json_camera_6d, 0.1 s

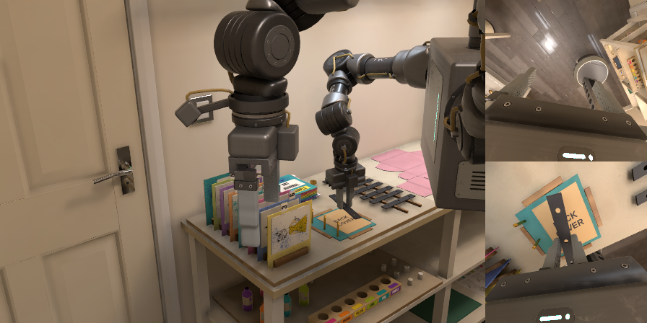R 313 129 1466, 7 90 44, 94 -21 28, 21. L 24 64 604, 4 93 35, 25 -35 90, 110. Base. Camera 1521, -4 -93 -35
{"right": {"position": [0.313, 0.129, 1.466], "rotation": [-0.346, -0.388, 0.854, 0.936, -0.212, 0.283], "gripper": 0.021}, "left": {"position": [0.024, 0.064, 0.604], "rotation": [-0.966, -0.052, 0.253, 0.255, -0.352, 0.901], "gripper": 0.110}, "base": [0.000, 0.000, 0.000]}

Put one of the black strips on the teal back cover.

{"right": {"position": [0.283, 0.135, 1.455], "rotation": [-0.493, -0.360, 0.792, 0.867, -0.270, 0.418], "gripper": 0.000}, "left": {"position": [0.024, 0.064, 0.604], "rotation": [-0.966, -0.052, 0.253, 0.255, -0.352, 0.901], "gripper": 0.110}, "base": [0.000, 0.000, 0.000]}
